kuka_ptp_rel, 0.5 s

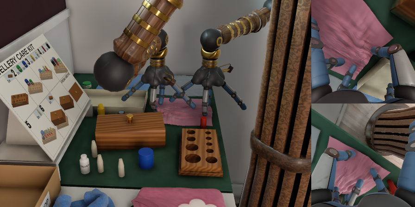R joints 33 48 -125 118 38 -86 -32, 322 22 23, 0 0 -100, -66 75 0, 71, tips 0 -45 179, 146 0 157, 0 46 179, -146 0 157. L joints 77 40 -122 117 33 -92 5, 444 180 24, 1 0 -100, -67 75 -1, 72, tips 0 46 179, 146 0 158, 0 -46 179, -146 0 158. Torso joints 505. Base. Camera -606 883 652, 75 -49 -44, -55 -83 -1

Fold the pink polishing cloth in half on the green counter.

R: PTP_REL {A1 -0.03, A2 -0.12, A3 -0.18, A4 -0.39, A5 -0.16, A6 0.32, A7 -0.08}
L: PTP_REL {A1 -0.03, A2 -0.09, A3 -0.27, A4 -0.49, A5 -0.19, A6 0.48, A7 -0.04}
L: GRIP(71.6)
